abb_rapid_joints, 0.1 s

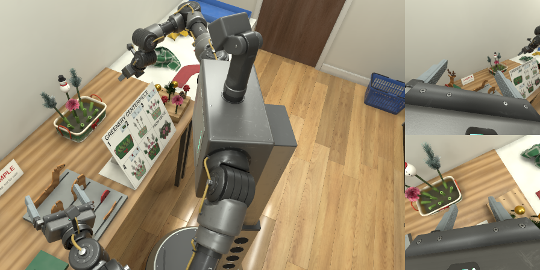R joints 79 83 -95 125 -74 -47 -12, 415 -575 279, 43 -42 -80, -64 -76 6, 71. L joints 22 47 8 127 -56 5 -121, 513 246 513, 57 -82 -7, -79 -53 -30, 110. Torso joints 927. Base. Camera 262 736 1295, -13 -68 -72, -99 5 14
T_ROB_R: MoveAbsJ [79.1,83.1,-94.8,125.0,-73.9,-46.8,-12.0], vmax, fine, tool0;
T_ROB_R: g_MoveTo 71.4;
T_ROB_L: MoveAbsJ [22.0,46.9,8.1,127.0,-55.9,5.0,-121.1], vmax, fine, tool0;
T_ROB_L: g_MoveTo 110.0;
Set_torso [927.0];
Set_base [0.0,0.0,0.0];

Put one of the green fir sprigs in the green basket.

T_ROB_R: MoveAbsJ [78.1,91.8,-94.2,129.2,-72.3,-47.3,-11.9], vmax, fine, tool0;
